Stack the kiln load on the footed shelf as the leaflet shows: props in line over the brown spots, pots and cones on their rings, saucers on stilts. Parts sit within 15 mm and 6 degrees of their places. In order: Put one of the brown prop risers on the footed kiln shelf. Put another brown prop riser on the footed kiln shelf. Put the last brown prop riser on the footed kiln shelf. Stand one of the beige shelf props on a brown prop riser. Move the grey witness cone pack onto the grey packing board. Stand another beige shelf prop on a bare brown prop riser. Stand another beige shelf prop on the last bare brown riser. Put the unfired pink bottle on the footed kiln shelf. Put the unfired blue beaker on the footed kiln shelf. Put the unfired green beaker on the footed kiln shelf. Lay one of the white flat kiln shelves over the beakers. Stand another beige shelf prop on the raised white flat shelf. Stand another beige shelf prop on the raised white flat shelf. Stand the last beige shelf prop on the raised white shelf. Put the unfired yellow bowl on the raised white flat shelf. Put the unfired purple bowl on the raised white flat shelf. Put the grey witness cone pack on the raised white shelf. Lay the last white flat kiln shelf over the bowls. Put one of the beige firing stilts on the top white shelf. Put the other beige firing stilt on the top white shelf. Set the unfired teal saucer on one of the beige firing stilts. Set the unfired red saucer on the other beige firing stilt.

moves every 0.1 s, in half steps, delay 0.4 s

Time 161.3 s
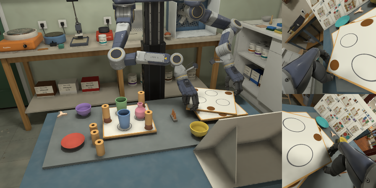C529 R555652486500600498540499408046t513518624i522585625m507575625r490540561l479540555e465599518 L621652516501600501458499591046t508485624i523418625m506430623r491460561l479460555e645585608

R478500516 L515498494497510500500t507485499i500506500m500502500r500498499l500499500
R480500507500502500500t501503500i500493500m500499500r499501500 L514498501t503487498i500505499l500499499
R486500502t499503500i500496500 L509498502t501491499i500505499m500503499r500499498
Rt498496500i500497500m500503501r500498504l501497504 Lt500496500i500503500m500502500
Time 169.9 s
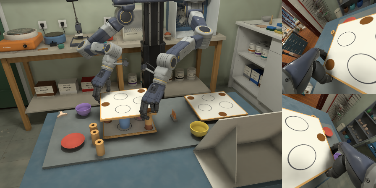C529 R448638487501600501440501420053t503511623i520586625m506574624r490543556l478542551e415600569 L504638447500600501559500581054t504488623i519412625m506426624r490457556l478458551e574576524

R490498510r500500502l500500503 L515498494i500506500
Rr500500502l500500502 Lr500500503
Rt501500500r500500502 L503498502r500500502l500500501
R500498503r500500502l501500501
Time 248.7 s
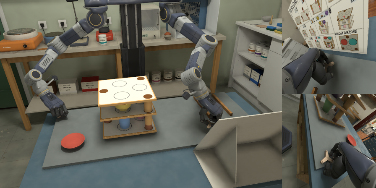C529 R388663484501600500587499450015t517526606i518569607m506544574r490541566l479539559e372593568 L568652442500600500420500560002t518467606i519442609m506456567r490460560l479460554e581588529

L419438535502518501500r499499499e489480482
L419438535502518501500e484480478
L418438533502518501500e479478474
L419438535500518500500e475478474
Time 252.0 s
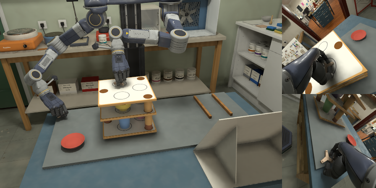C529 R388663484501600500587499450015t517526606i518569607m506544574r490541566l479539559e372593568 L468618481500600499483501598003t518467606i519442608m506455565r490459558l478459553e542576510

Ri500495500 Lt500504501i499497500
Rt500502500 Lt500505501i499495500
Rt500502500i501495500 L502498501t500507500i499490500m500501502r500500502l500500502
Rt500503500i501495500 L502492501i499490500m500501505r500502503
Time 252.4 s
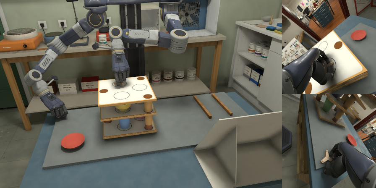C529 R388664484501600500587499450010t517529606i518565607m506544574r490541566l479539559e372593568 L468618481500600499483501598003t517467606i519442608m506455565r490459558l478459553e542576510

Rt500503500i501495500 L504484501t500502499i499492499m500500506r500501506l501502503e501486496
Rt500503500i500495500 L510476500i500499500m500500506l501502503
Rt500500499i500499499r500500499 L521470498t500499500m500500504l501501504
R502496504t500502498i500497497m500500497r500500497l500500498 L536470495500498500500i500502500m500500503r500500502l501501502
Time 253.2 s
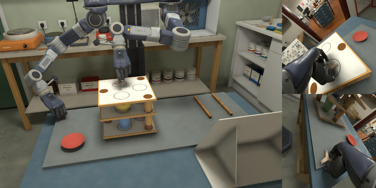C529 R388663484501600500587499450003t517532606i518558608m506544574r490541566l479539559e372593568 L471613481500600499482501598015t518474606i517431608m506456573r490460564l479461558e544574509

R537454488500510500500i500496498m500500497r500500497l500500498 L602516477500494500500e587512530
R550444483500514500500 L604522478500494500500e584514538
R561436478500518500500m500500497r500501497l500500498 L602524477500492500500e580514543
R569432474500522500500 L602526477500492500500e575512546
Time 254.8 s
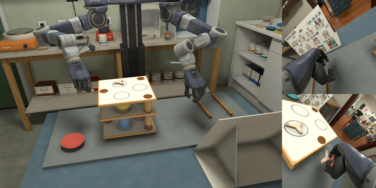C529 R435617466499600499552500415002t518534606i518557608m506545565r490542558l478541552e366573547 L554632460500600500462500592014t517474606i517432608m506456574r490460566l478461559e597582542

R587506467498528499500 L598536479500492500500e503504510
R574508475498524499500 L596534479498492499500e499504502
R559508481500518500500 L588530479498492499500e495504496
R540506487500512500500 L573524482e493504490
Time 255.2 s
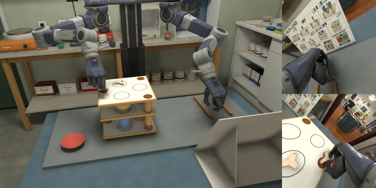C529 R455613459499600500534500406002t518534606i518557608m506545565r490542558l478541552e375569524 L576640454500600500457500590014t517474606i517432608m506456574r490460566l478461559e601584549

R523502492498508499500 L558520489498496499500e493502490
R508500499 L540514493498496499500
L524508495
hold
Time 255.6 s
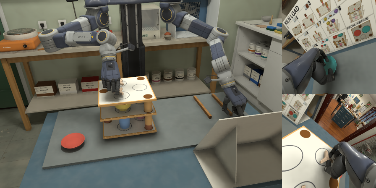C529 R470615453499600500518501402002t518534606i518557608m506545565r490542558l478541552e390569508 L597648449500600500452500588014t517474606i517432608m506456574r490460566l478461559e601584550

L502498501
hold
hold
hold
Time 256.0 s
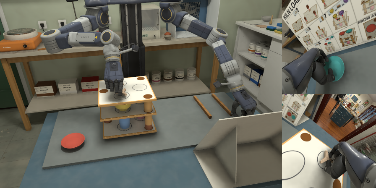C529 R472615452499600500516500401002t518534606i518557608m506545565r490542558l478541552e393570505 L605651447500600500451500587014t517474606i517432608m506456574r490460566l478461559e600585548

hold
L496498502
R496500502 L494498501
Rt499503498i501496497
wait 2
Lt500500501i500499502m500500501
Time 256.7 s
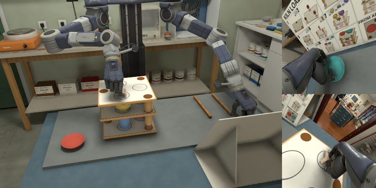C529 R472615452499600500516500401002t518534606i518557608m506545565r490542558l478541552e393570505 L605651447500600499450501587014t517474606i517432608m506456574r490460566l478461559e600585548

Lt500506509i499491511m499499512
Lt502520517i501477517m498491532
R499498502 Lt501528516i503468513m499462546
Lt499528507i506474504m501441536
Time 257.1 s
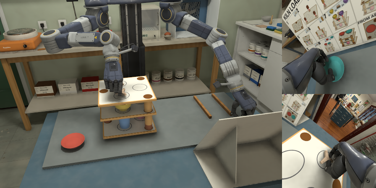C529 R472615452499600500516500401002t517534606i519558608m506545565r490542558l478541552e393570505 L605651447500600499450500587014t517474606i517432608m506456574r490460566l478461559e600585548

Lt497520500i506487499m502456518
Lt497510499i504496499m502475502
Lt498505499m500489499
hold
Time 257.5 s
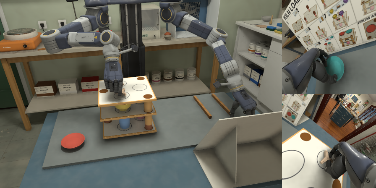C529 R472615452499600500516500401002t517534606i519558608m506545565r490542558l478541552e393570505 L605651447500600500450500587064t519497624i519402626m504435617r490460566l478461559e600585548

Lm500496500
R499500502 L499502502
R499504502 L496506502
R496508502501498498500 L496516502
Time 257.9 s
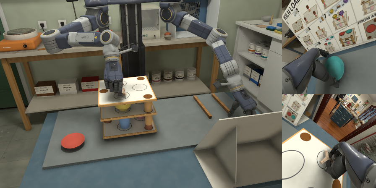C529 R472615452499600500516500401002t517534606i519558608m506545565r490542558l478541552e393570505 L605651447500600499450500587096t515512623i524394624m506396625r490460566l478461559e600585548

R494510501501496498500 L496524502502498501500
R496510502 L496522502
R498508503500498500500 L496516502500500500500
R499504502 L499508502
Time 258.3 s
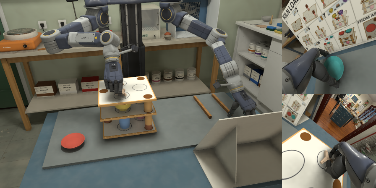C529 R472616452499600500516500401002t517534606i519558608m506545565r490542558l478541552e393570505 L605652447500600499450501587096t515512623i524394624m506393625r490460566l478461559e600585548

hold
hold
hold
hold
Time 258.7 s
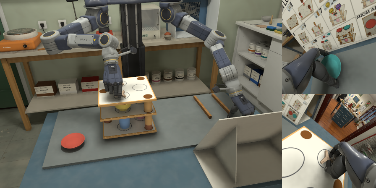C529 R471618452500600500518500402002t517534606i519558607m506545565r490542558l478541552e392571506 L604657447500600500450500587096t515512623i524394624m506393625r490460566l478461559e598587547

Rt500501499i500497499 L499500502t500494501i500507501m500507500
R499498502t500501500i500499500 L499502502t500488501i500512501m500512500
Rt500499500i500501500 Lt500491501i500512500m500512500
Rt500497501i500503500 Lt500497501i500499500m500499500
Rt500496501i500504500 Lt500492502i500500501m500500501r500500499l501500499
R499498504t500494501i499507500m500500501r500500501l500500501 Lt500485503i499503502m500502501r500500497l501500497
R499492504t500495500i499507500m500499505r500499504l500499504 Lt500485502i499507501m500506500
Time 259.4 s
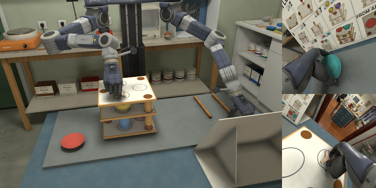C529 R471618452500600500518500402002t517534606i518558608m506545565r490542558l478541552e392571506 L604658447500600500450500587092t515507624i524401625m506400625r490460566l478461559e598588547

R497486500m500500506l500499503 Li499509502m500507500r500500497l501500497
R490480497500496500500m500500506r500500504l500500503 Lr500500497l501499498
R478474493500494500500m500500505r500500503l500500502 Ll501499498
R460472487500490500500m500499503 Lr500500497l500500498
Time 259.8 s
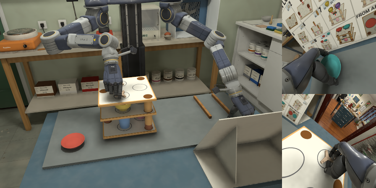C529 R471618452500600500518500402009t517529607i518563608m506545565r490542558l478541553e392571506 L604658447500600500450500587090t515505625i524400625m506400626r490460565l479461558e598588547

R444476481500484500500r500500502l500500502
R429490472501480498500m500500501 L498494503r500499497l500500498
R418504469501476498500r500499502l501500501e459506544 L495488504
R416522469498476499500l501499501e465512544 L486480505500502500500
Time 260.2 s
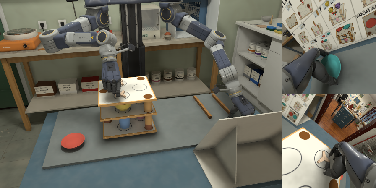C529 R469614451500600500520500402014t517526607i517568608m506544572r490541563l478540557e390570507 L604658447500600500450500587089t515505624i524401626m506401625r490460561l479460555e598588547

R419540472498476499500e476522539 L474472508500504500500r500499498l500499499e509488504
R425556474500478500500e487532530 L456464515500506500500e511486508
R434568475499480502500e496538522 L441456519500508500500e512488511
R440578477499482502500e504542515 L427452521500512500500t501487502r500498499l500499499e511488508
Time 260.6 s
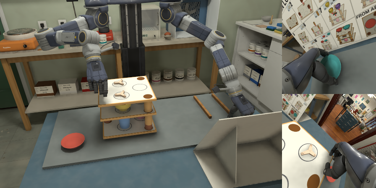C529 R454612445500600501535501406014t517526607i517568608m506544574r490541565l478540559e381569516 L604657447500600500450500587089t515505624i524401626m506401625r490459558l479460553e598588547

R443582480500484500500e509544512 L415450524500514500500e508488503
R449582482498484499500e515542506 L410450527500514500500e504488498
R452578484497486500500e519538502 L407448528500514500500e502486491
R460566487499488502500e519530494 L407448528502514501500e498486483
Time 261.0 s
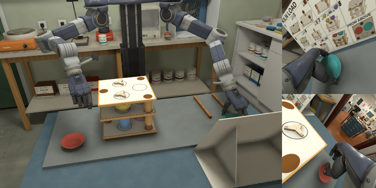C529 R438624439500600501550501413014t517526607i517568608m506544574r490540566l479539559e377576523 L595649450500600500454500589089t515505624i524401626m506401625r490459556l478459551e601585550

R470550490499490502500 L406450525502514501500e494486478
R478534493499494502500 L406450525500514500500e490486473
R487522498500496500500 L408448526500514500500e488480466
R494508501 L407448528502514501500e484480461
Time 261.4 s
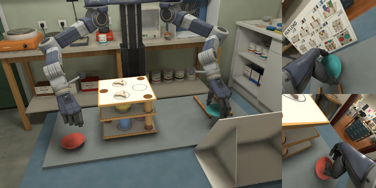C529 R426642434500600501559500419014t517526607i517568608m506544574r490540566l479539559e380585525 L576638455500600499463501593089t515505624i524401626m506401625r490457556l478458551e602583550

R499500502 L407448528502514501500e480480457
L407450528500514500500e474482455
L408450526500514500500e469478452
L408452526502514501500e464476448
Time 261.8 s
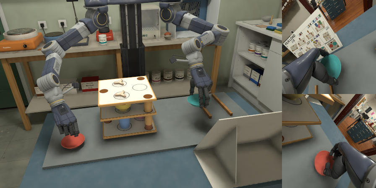C529 R421651432500600501564501423014t517526607i517568608m506544574r490540566l479539559e383588524 L555627460500600499473501596089t515505624i524401626m506401625r490457556l478458551e601579545

L407454528500514500500e459474447
L406460529500514500500
L404468528500514500500
L400478530500516500500
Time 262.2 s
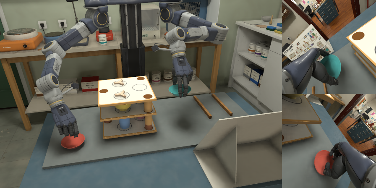C529 R421651432500600501564501423014t517526607i517568608m506544574r490540566l479539559e383588524 L534616465500600499484501599089t515505624i524401626m506401625r490457556l478458551e596575536

L400484530500516500500e433486453
L398490529502516501500e428484456
L398494529502516501500e426492462
L401496529499514502500e424496468
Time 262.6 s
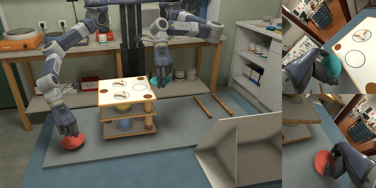C529 R421651432500600501564501423014t517526607i517568608m506544574r490540566l479539559e383589524 L513608471500600500494500600089t515505624i524401626m506401625r490457556l478458551e585570524

L408498529499514502500e425494474
L422498524500512500500
L438498519500510500500
L458498516499508502500
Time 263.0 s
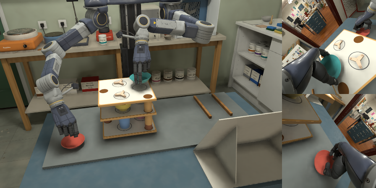C529 R421651432500600501564501423014t517526607i517568608m506544574r490540566l479539559e383588524 L490606477500600500506500600089t515505624i524401626m506401625r490457556l478458551e569567514

L476500512
L490500507
hold
hold
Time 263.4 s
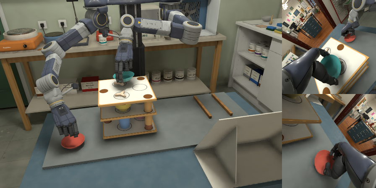C529 R421651432500600501564501423014t517526607i517568608m506544574r490540566l479539559e383589524 L472605481501600500515500599089t515505624i524401626m506401625r490457556l478458551e554566509

hold
Li498507501m501505500
L503498502
R503496502 L505498504
L505498504
